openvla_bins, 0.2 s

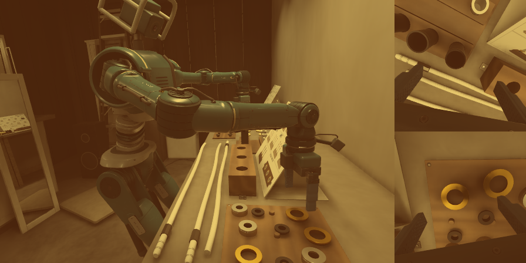R 266 162 598, 7 97 23, 4 23 -97, 110. L 234 -64 1168, 6 97 23, 5 22 -97, 110. Base. Camera 388, -7 -97 -23

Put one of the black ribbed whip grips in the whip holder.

128 128 128 128 128 128 255 131 134 132 128 128 128 162 128 128 128
